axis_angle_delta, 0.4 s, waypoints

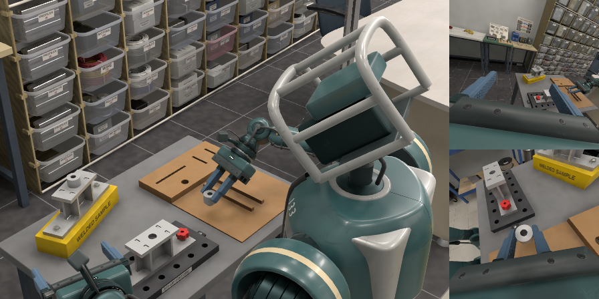R 509 -287 82, 29 72 -63, 93 -37 0, 33. L 395 317 363, 87 -46 -18, -46 -89 3, 110. Base. Camera -260 916 1124, 44 -72 -54, -86 -52 0

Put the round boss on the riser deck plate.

right position: 1.0 13.3 5.8; rotation: 0.02 0.01 1.00 6.9; gripper: 0.1
left position: 0.0 0.0 0.0
base: 0.0 0.0 0.0
